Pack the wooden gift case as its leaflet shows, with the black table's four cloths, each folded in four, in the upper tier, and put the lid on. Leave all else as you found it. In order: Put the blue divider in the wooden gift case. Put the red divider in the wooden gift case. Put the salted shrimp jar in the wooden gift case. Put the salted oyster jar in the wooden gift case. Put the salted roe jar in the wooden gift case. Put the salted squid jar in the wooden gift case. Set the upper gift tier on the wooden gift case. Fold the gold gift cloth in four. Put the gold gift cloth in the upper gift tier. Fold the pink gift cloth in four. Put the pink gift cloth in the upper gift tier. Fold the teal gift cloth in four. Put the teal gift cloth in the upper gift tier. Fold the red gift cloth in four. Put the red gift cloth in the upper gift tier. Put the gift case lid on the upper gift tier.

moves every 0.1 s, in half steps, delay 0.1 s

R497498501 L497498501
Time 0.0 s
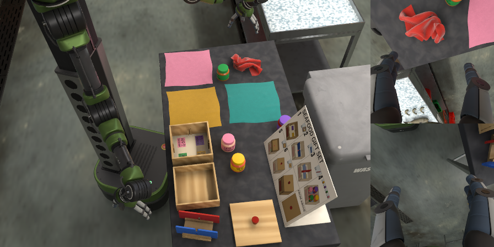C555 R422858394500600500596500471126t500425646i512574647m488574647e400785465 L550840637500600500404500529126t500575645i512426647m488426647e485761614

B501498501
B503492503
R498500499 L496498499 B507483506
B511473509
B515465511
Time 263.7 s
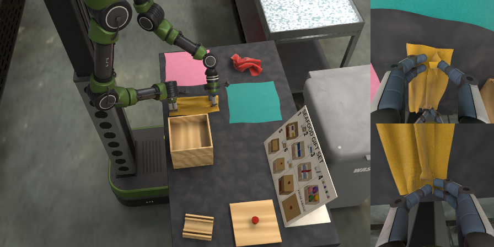C555 R456887544500600500511500401003t500490643i512511645m488510645e397786486 L507886552500600500510500401021t500520646i512481647m488481646e437787601

R497508501
R499504502
hold
hold
hold
Rt500504500i500496500m500496500 Lt500495500i500504500m500503500
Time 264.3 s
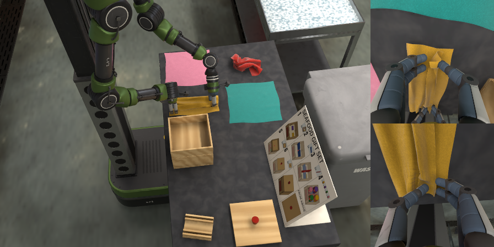C555 R457889544500600500511500401013t500484645i512515646m488514646e398787487 L507886552500600500510500401022t500520646i512481647m488481646e437787601

L498498499i500505500m500504500
Rt500504500i500495500m500495500 Lt500495500i500505500m500504500
Rt500504500i500495500m500495500 Lt500494500i500505500m500504500
Rt500504500i500495500m500495500 Lt500495500i500505500m500504500
Rt500505500i500495500m500495500 Lt500494500i500505500m500504500
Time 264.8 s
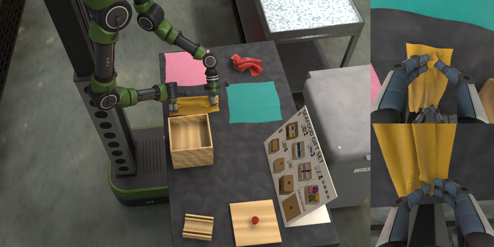C555 R457889544500600500511500401002t500490645i512509647m488509647e398787487 L507885552500600500510500401009t500513646i512487647m488486646e437787601

Rt500505500i500495500m500495500 Lt500494500i500505500m500504500
Rt500505500i500495500m500495500 Lt500494500i500505500m500504500
Rt500505500i500495500m500494500 Lt500494500i500506500m500504500
Rt500503499i500499499m500497499 Lt500494499i500506499m500505500
Rt500506497i500495498m500494497 Li500507499m500505500
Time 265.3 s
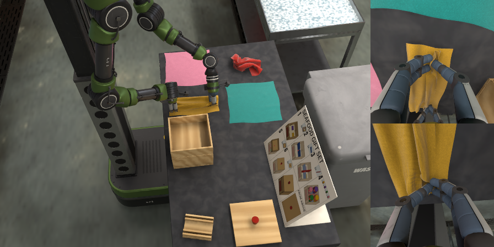C555 R457889544500600500511500401000t500493647i512504647m488506648e398787486 L507885552500600500510500401000t500506647i512493648m488490647e437787601

Rt500510496i500493497m500491496 Lt500497499i500507499m500506500
Rt500512495i500491497m500489496 Li500503499m500507499
Lm500508498
Ri500493497 Lt500493497i500507497m500505498
Lt500490496i500510496m500506497
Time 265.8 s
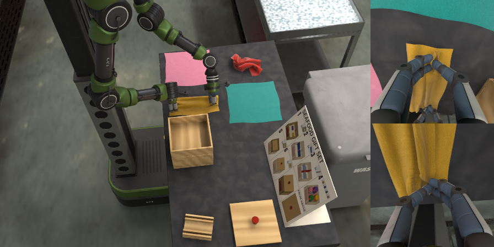C555 R457889544500600500511500401000t500494646i512502647m488505648e398787487 L507885552500600500510500401000t500507647i512493648m488494648e437787601

Lt500487494i500512495m500508496
Li500512495
Lt500487494m500509496
L499498497
R497502501 L500498496
L500498494
L498500493
L498500493
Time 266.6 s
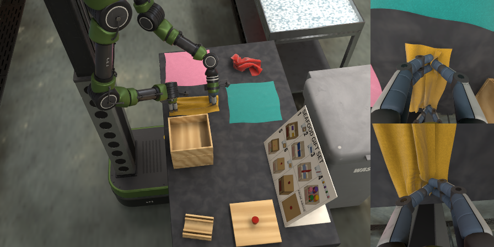C555 R457889544500600500511500401000t500494646i512502647m488505648e398787487 L507885551500600500510500401000t500507647i512494648m488494648e438787600

L498500493
hold
hold
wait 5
R497500501 L497496501
R497496501 L499492502
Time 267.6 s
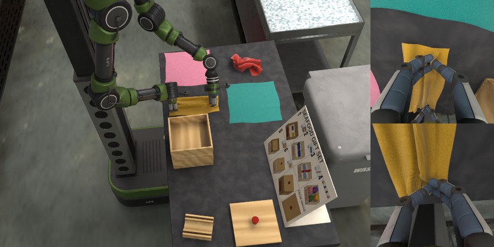C555 R457889544500600500511500401000t500494646i512502647m488505648e398787487 L508886549500600500510500401000t500507647i512494648m488494648e438787600

R497490501 L499488502
R497482503 L499482502
R497476503 L499480504
R497472503 L499476504
R497472503 L499476504
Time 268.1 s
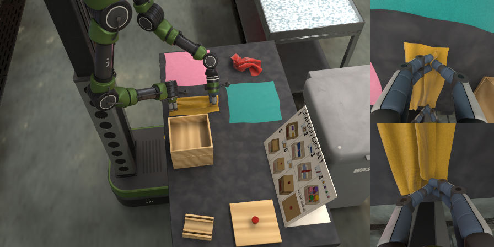C555 R456887544500600500511500401000t500495646i512502647m488505648e397786486 L508884550500600500511500401000t500507647i512494648m488494648e437787600

R496470505 L500474506
R495468507m500490495 L499474508
R495466509 L500470511
R496464511 L500470511
R496462511 L498470512
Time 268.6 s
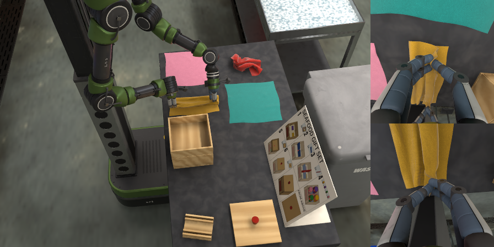C555 R456880545500600500511500401000t500495646i512502647m488505648e395785483 L508878551500600500511500401000t500507647i512494648m488494648e434788602

R496462511 L498470512
R494464511 L500468513
R494466511 L500470511
R496468511 L500472511
R497474509 L499480508
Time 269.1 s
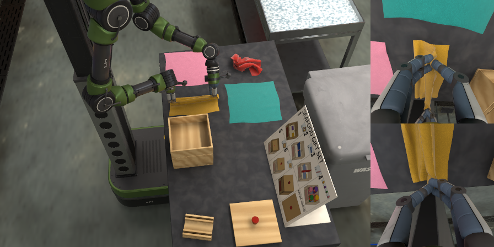C555 R456873547500600500511500401000t500495646i512502647m488505648e394785481 L508872553500600500510500401000t500507647i512494648m488494648e431789604

R497482508 L500486506
R497490503 L499492504
hold
hold
L498498499
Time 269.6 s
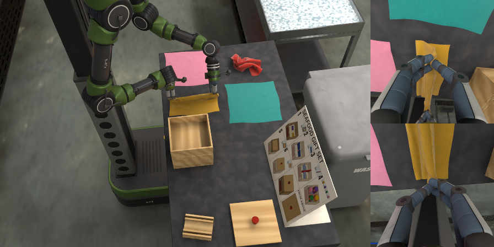C555 R455869549500600500511500401000t500495646i512502647m488505648e394784480 L509869555500600500511500401000t500507647i512494648m488494648e430789605

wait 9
R498496506 L498496506
R497492509 L498492510
R496484518 L498484518
R495480526 L497478525
R492474533 L495474532
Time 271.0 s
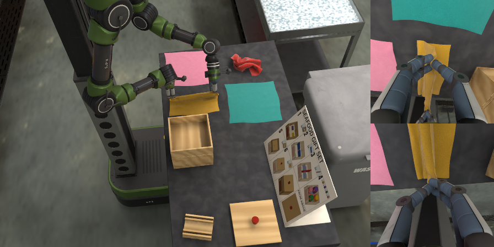C555 R455867551500600500511500401000t500495646i512502647m488505648e395784479 L509867556500600500510500401000t500507647i512494648m488494648e429789605

R493472536 L495472537
R492472538 L495472537
R492474538502502501500 L497474537
R492480540 L494480538
R491488541 L493488542
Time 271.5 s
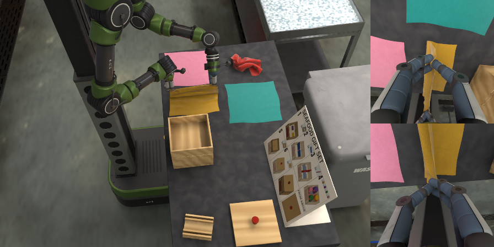C555 R454862557500600500511500401000t500495646i512502647m488505648e400785478 L508862563500600500510500401000t500507647i512494648m488494648e426790608

R492498546 L492498546
R491506548 L491506548
R492512550 L492512550
R492514550 L492514550
R492514550 L492514550
